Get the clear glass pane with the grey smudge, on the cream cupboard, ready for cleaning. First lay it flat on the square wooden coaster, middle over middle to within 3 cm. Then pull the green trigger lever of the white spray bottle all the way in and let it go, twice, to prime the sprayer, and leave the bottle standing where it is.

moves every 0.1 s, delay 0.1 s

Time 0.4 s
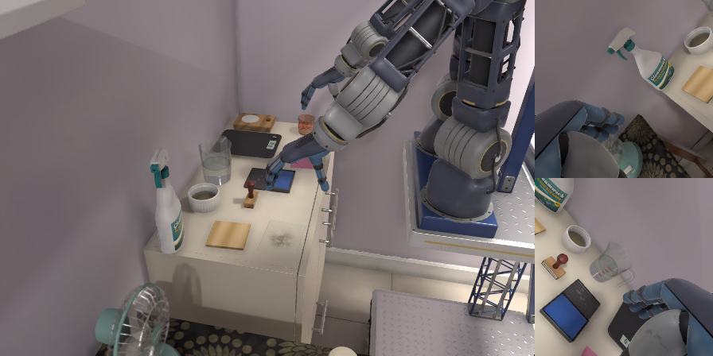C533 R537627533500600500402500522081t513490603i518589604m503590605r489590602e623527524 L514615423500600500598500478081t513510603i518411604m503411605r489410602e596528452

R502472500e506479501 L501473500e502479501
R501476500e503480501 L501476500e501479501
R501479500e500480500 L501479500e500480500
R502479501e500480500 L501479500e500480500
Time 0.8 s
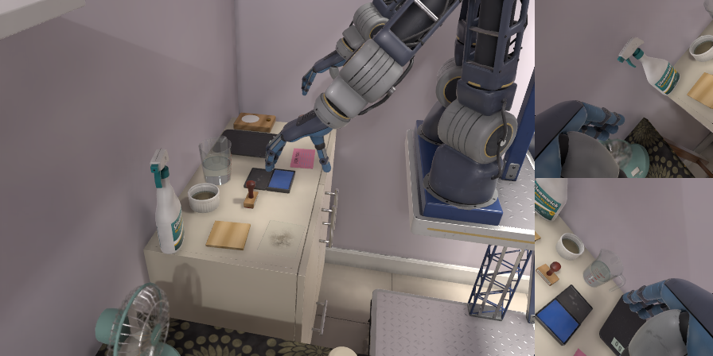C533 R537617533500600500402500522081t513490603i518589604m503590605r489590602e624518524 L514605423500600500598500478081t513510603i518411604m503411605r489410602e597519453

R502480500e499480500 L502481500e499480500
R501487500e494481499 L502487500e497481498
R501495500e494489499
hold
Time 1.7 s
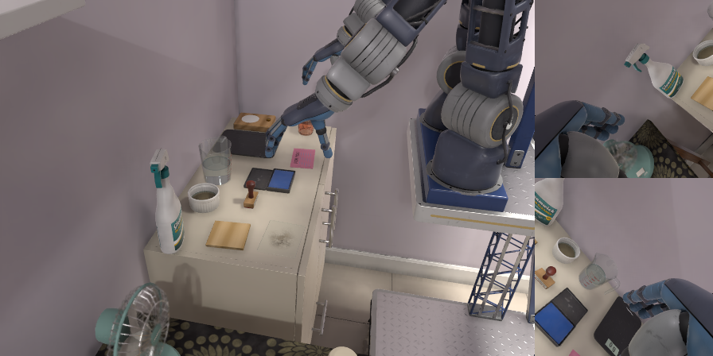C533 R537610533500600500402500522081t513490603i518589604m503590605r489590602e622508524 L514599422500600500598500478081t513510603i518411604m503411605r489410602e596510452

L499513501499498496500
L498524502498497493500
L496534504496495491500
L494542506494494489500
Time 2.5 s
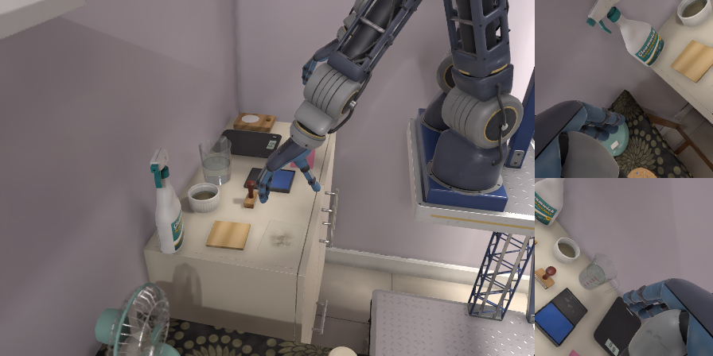C533 R537610533500600500402500522081t513490603i518589604m503590605r489590602e622508524 L509626427522597490597477491081t513510603i518411604m503411605r489410602e576516449

L486555533493501501500e452527509
L487553540497503504500e454530513
L491551547501504506500e458532516
L495546552505505507500e463532518
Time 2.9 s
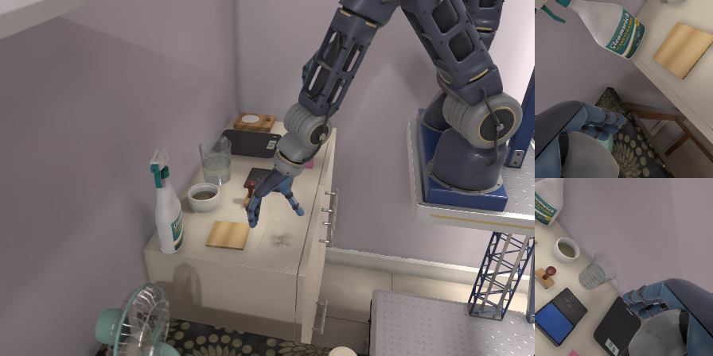C533 R537610533500600500402500522081t513490603i518589604m503590605r489590602e622508524 L503651440522595480597476493081t513510603i518411604m503411605r489410602e555527452

L499540552508505506500e468531519
L504534550509506505500e474528518
L508528544510505503500e480524516
L509520534509503502500e486519512
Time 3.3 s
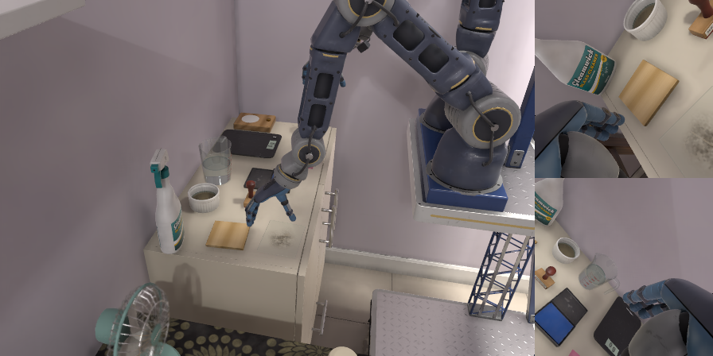C533 R537610533500600500402500522081t513490603i518589604m503590605r489590602e622508524 L502669463512599488597486482081t513510603i518411604m503411605r489410602e541541461

L507512523506502501500e491512508
L504505511e495506503
L501501503501501500500e498502500
hold
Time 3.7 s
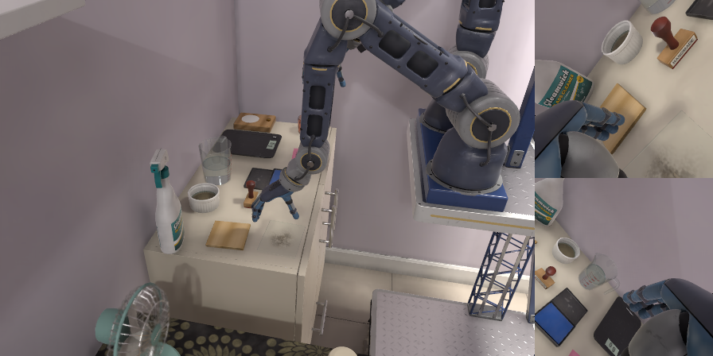C533 R537610533500600500402500522081t513490603i518589604m503590605r489590602e622508524 L505676474510599497597489478081t513510603i518411604m503411605r489410602e536547465

hold
hold
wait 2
L502498499
hold
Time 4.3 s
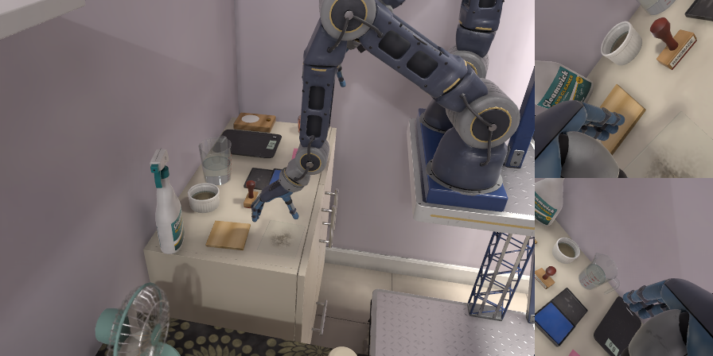C533 R537610533500600500402500522081t513490603i518589604m503590605r489590602e622508524 L504676474510599498597489477081t513510603i518411604m503411605r489410602e536547465

hold
hold
L501509500
L502521501
L502527501
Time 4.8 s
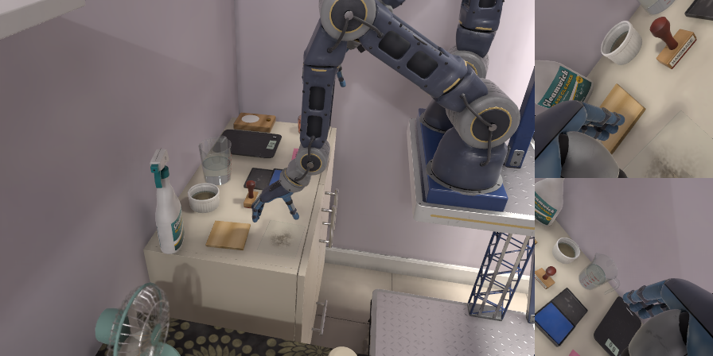C533 R537610533500600500402500522081t513490603i518589604m503590605r489590602e622508524 L505677474510599498597489477081t513510603i518411604m503411605r489410602e535548465

L502527500
L501523500
L501517500
L501508500
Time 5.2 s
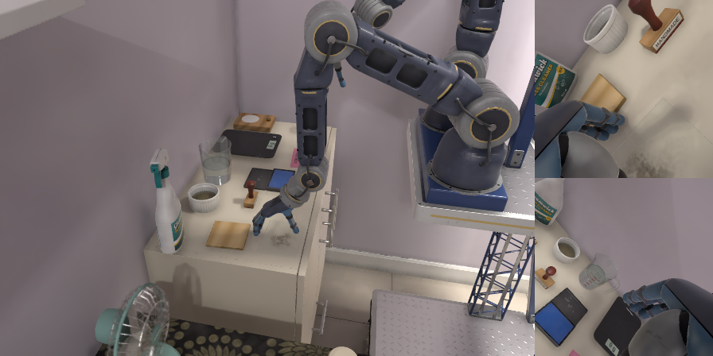C533 R537610533500600500402500522081t513490603i518589604m503590605r489590602e622508524 L505689474510599498597489477081t513510603i518411604m503411605r489410602e529559466

L502503499
hold
hold
L508502498m500498501
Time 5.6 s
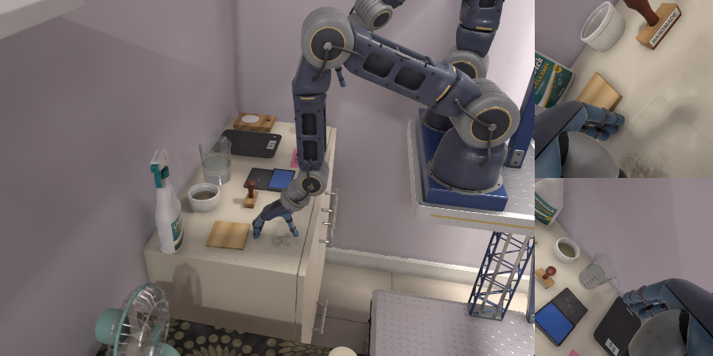C533 R537610533500600500402500522081t513490603i518589604m503590605r489590602e622508524 L505691474509600498597491477081t513510603i518411604m504411605r489410602e528561466

L515501496
L520501494
L522500494m499505502
L524500494m499507502
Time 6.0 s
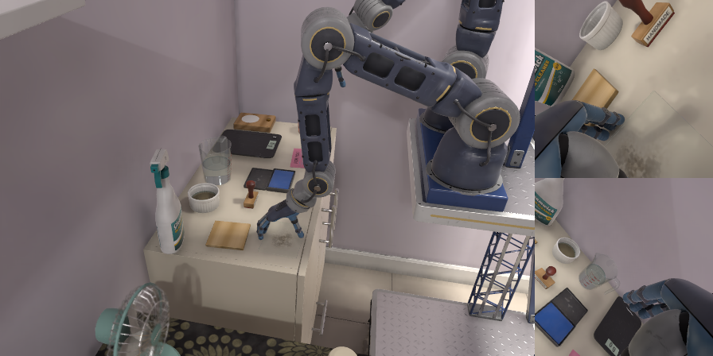C533 R537610533500600500402500522081t513490603i518589604m503590605r489590602e622508524 L509691473509600498597491477081t513510603i518410604m504405604r489410602e528561465

L523500494m500508502
L521500494m500508501
L518500495m500508501
L512500497m500507501
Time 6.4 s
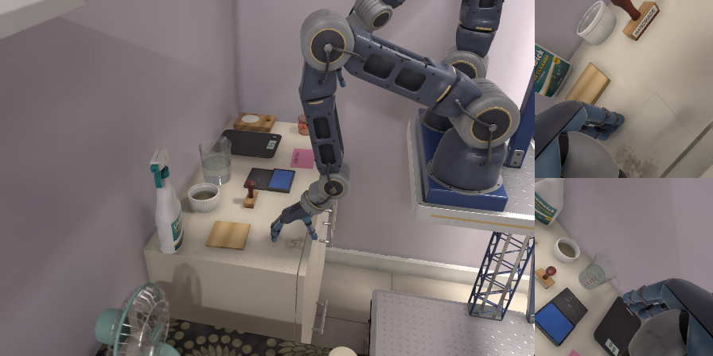C533 R537610533500600500402500522081t513490603i518589604m503590605r489590602e622508524 L518691471509600498597491477081t513510603i518410604m503408605r489410602e528561464

hold
hold
hold
L501496500t500489501i500512501m500513500r500512500
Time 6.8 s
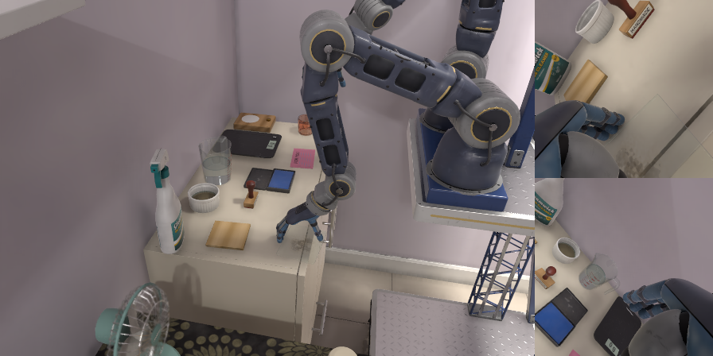C533 R537610533500600500402500522081t513490603i518589604m503590605r489590602e622508524 L520690470509600498597490477081t513510603i518411604m503411605r489410602e528562464

L500492500
L499485500t500486501i500512500m500497500r500511500
L500480500500498499500t500488500i500511500r500512500
L502483498501493495500t500488500i500512500r500512500
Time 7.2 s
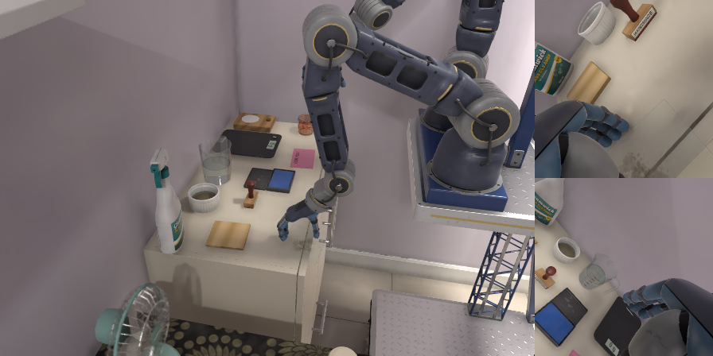C533 R537610533500600500402500522081t513490603i518589604m503590605r489590602e622508524 L520687470510599498597490477065t513499605i518423605m503420606r490422602e529558464

L504491496503487491500t500490500i500510500r500511500
L505494494503482488500t500492500i500504500m500506500r500498500
L506494493503480486500t500498500i500502500m500504500r500503500
L506494493504479486500t500499500i500501500m500511500
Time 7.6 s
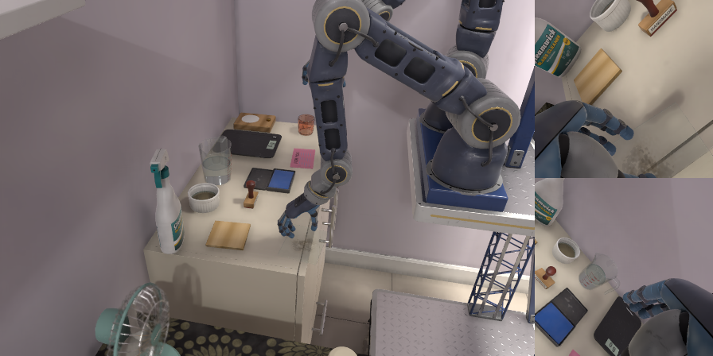C533 R537610533500600500402500522081t513490603i518589604m503590605r489590602e622508524 L522682469522597503597478494049t513486605i518436605m503414606r490433602e534550462

L506495492504478486500m500511500
L506495492503479486500m500511500
L505495492504479485500m500512500
L505495492504479485500t500491498i500506499m500502499
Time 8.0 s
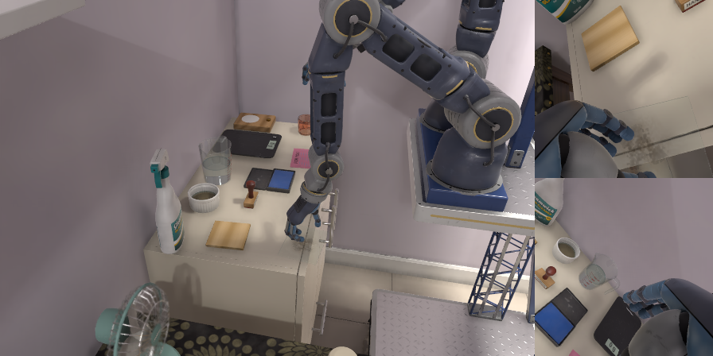C533 R537610533500600500402500522081t513490603i518589604m503590605r489590602e622508524 L525680466539590519587457523041t513485605i518436605m503427606r490436602e536546458

L505496491504479486500t502475493i500514497m500504499
L505497490504479486500t500498500i500501500
L506497489505479487500t500509502i500494501m500505500
L506497489509479490500t499514503
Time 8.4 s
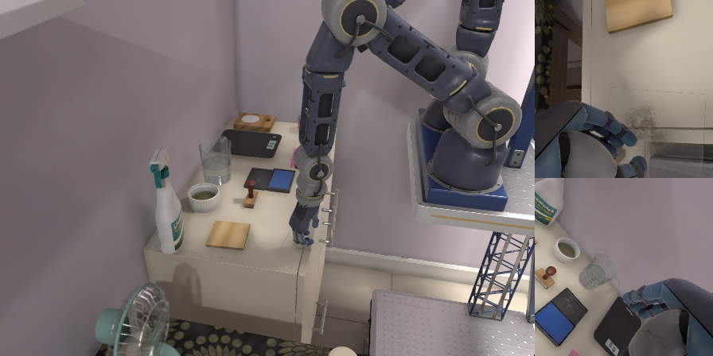C533 R537610533500600500402500522081t513490603i518589604m503590605r489590602e622508524 L527678463549578539564438545019t514470602i518445604m503433605r490436602e537546453

L507498487512479493500
L508499486514479495500
L509500487514479495500
L509501486514478495500t500501500
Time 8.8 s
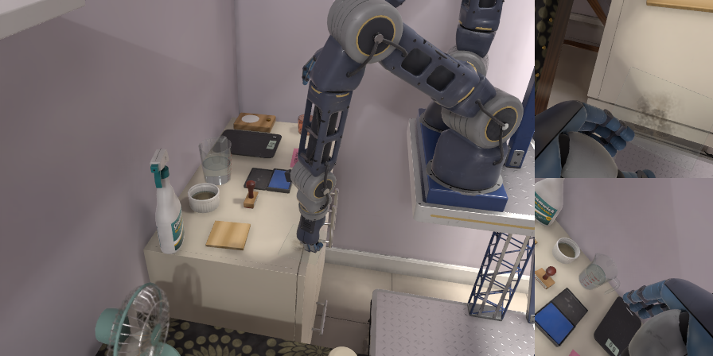C533 R537610533500600500402500522081t513490603i518589604m503590605r489590602e622508524 L529677458541564566540423550035t513484605i518437605m503436605r490436602e540548433

L509502486514478495500
L509502486514479495500
L509503487513479495500
L509505487513478495500
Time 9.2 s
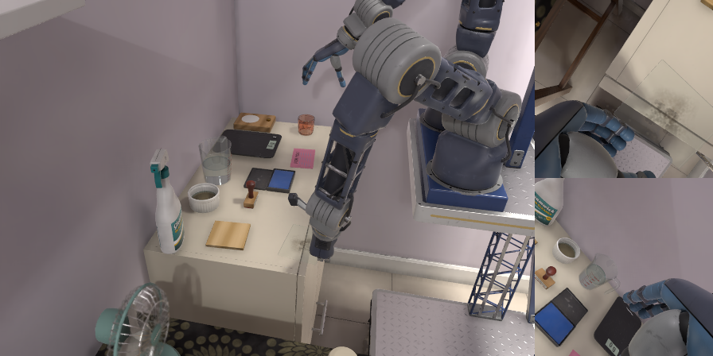C533 R537610533500600500402500522081t513490603i518589604m503590605r489590602e622508524 L532678453520545587518411542035t512484605i518437605m503436605r490436602e549555410

L509507488514478495500
L510511488513478497500
L510516490512478499500
L509523493511478501500
